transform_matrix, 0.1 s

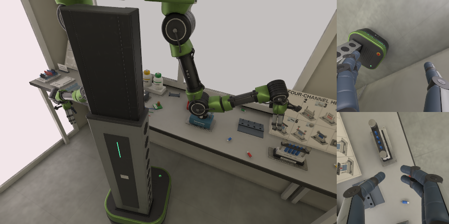R 71 -767 1063, -16 -29 -94, -87 49 0, 31, tips 0 -25 145, 12 24 146, -12 23 146. L 195 548 764, -4 -24 -97, 87 47 -15, 126, tips 0 75 145, 12 -74 147, -12 -74 147. Base. Camera -686 -319 1663, 77 13 -63, 19 -98 4
right matrix: -0.459 -0.874 -0.157 0.071 -0.824 0.485 -0.292 -0.767 0.331 -0.005 -0.944 1.063; gripper: 0.031; thumb: 0.000 -0.025 0.145; index: 0.012 0.024 0.146; middle: -0.012 0.023 0.146
left matrix: -0.496 0.867 -0.038 0.195 0.847 0.474 -0.240 0.548 -0.190 -0.151 -0.970 0.764; gripper: 0.126; thumb: 0.000 0.075 0.145; index: 0.012 -0.074 0.147; middle: -0.012 -0.074 0.147
base: 0.000 0.000 0.000

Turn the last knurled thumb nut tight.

right matrix: -0.377 -0.906 -0.191 0.071 -0.809 0.422 -0.409 -0.739 0.451 0.001 -0.893 1.077; middle: -0.012 0.024 0.146
left matrix: -0.496 0.867 -0.037 0.195 0.847 0.474 -0.241 0.548 -0.191 -0.151 -0.970 0.765
